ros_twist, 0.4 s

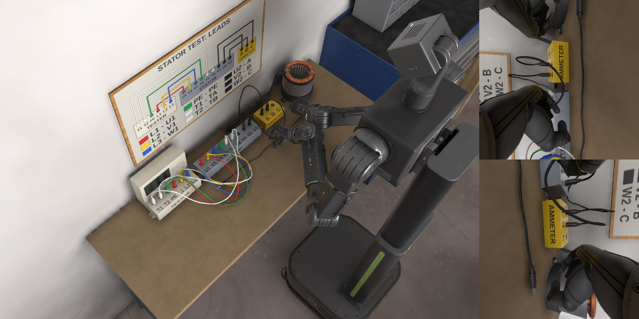R 468 -118 899, 25 -62 -74, 95 32 4, 8, tips 15 25 90, 15 54 91, 5 36 62, -9 33 55, -18 32 50. L 451 86 901, 32 59 -74, -89 45 -3, 8, tips 14 -25 90, 15 -54 92, 5 -37 63, -8 -34 55, -18 -33 50. Base. Camera -161 885 2383, 37 -38 -85, -71 -70 1

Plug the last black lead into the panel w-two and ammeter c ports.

right_twist: {linear: {x: -0.004, y: -0.003, z: -0.039}, angular: {x: -0.03, y: 0.05, z: 0.00}}
right_gripper: {position: 0.008}
right_thumb: {thumb_x: 0.000, thumb_y: 0.000, thumb_z: 0.000}
right_index: {index_x: 0.000, index_y: 0.000, index_z: 0.000}
right_middle: {middle_x: 0.000, middle_y: 0.000, middle_z: 0.000}
right_ring: {ring_x: 0.000, ring_y: 0.000, ring_z: 0.000}
right_little: {little_x: 0.000, little_y: 0.000, little_z: 0.000}
left_twist: {linear: {x: -0.004, y: -0.002, z: -0.040}, angular: {x: 0.04, y: 0.03, z: 0.01}}
left_gripper: {position: 0.008}
left_thumb: {thumb_x: 0.000, thumb_y: 0.000, thumb_z: 0.000}
left_index: {index_x: 0.000, index_y: 0.000, index_z: 0.000}
left_middle: {middle_x: 0.000, middle_y: 0.000, middle_z: 0.000}
left_ring: {ring_x: 0.000, ring_y: 0.000, ring_z: 0.000}
left_little: {little_x: 0.000, little_y: 0.000, little_z: 0.000}
cmd_vel: {linear: {x: 0.000, y: 0.000}, angular: {z: 0.000}}
